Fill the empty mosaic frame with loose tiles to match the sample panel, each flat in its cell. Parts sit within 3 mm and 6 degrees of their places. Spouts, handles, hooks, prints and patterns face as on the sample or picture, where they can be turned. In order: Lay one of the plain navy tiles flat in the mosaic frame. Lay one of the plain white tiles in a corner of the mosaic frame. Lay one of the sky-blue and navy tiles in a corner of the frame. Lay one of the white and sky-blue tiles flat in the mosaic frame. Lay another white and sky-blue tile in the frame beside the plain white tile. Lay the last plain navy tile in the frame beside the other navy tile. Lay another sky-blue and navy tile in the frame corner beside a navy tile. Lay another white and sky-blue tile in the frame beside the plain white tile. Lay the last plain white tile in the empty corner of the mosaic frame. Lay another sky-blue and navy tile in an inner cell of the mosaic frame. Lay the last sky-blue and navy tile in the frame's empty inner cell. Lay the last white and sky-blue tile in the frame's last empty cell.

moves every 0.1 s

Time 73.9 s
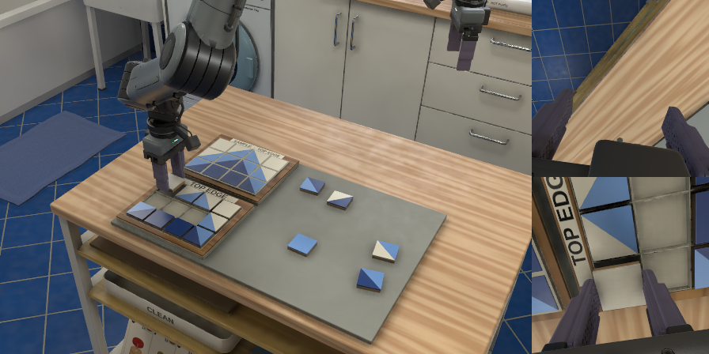C536 R447703522500600500447501415044e474599457 L610653574500600500496500400094e526610606

R500508500
R500507500
R500505499
hold
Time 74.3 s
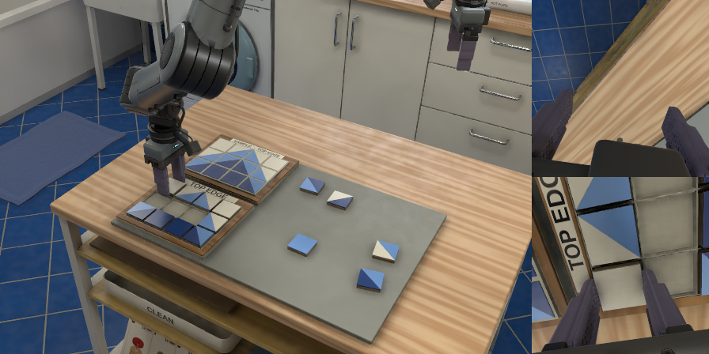C536 R447706522500600500447501415044e474600459 L610653574500600500496500400094e526610606

R500501500500500500510
hold
hold
hold
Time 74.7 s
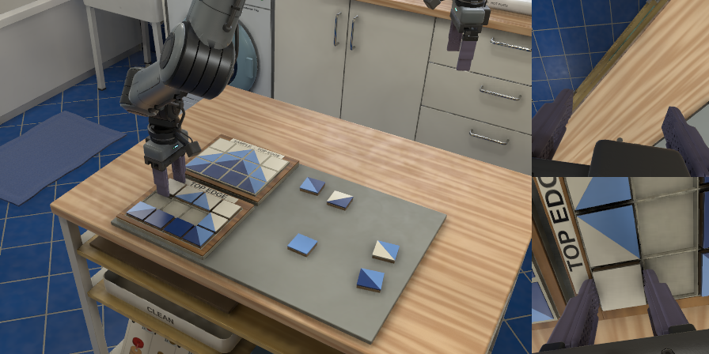C536 R447707522500600500447501415053e473600459 L610653574500600500496500400094e526610606

hold
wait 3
R500498500
R500496500500500500506
R503492500
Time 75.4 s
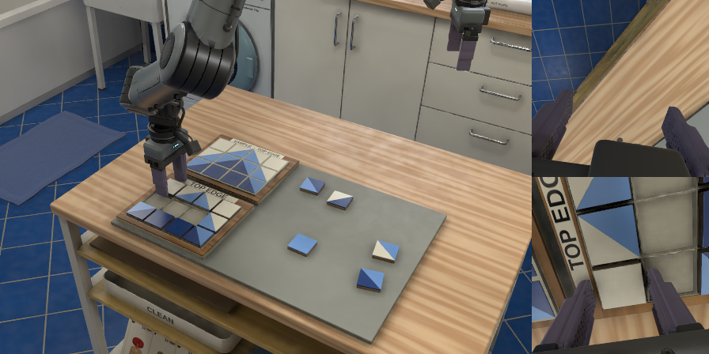C536 R447706522500600500447501415054e474600458 L610653574500600500496500400094e526610606

R509488500
R525488501500499500500
R541491503500498500500
R554495503
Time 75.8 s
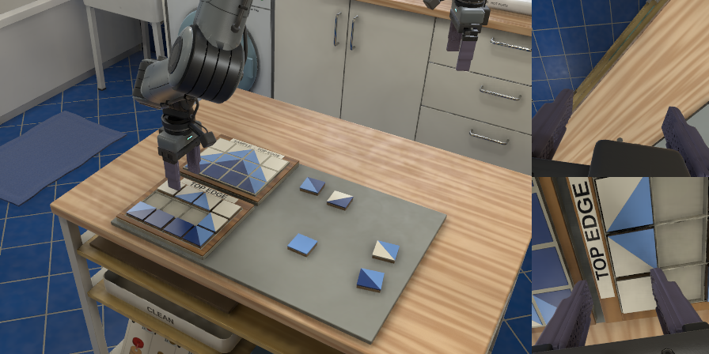C536 R457701523500600500448500415060e478599454 L610654574500600500496500400094e526610606

R558498504500498500500
R560500504
R561500504500498500500
R561500503500498500500
